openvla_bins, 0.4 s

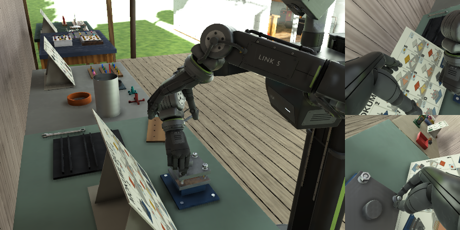R 27 157 892, 0 91 42, 24 41 -88, 3, tips 11 29 105, 13 50 105, 5 38 63, -8 34 57, -18 34 51. L 4 -2 730, 0 91 42, 98 9 -18, 81, tips 13 10 103, 18 -89 104, 3 -90 105, -11 -90 102, -24 -88 86. Base. Camera 619, 0 -91 -42

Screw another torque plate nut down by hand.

128 128 128 128 128 128 31 122 119 129 130 137 129 128 128 128 128 128 128 128 128 128 128 128 128 128 128 128 255 128 128 128 128 128 128 128 128 128 128 128 128 128 128 128 128 128 128
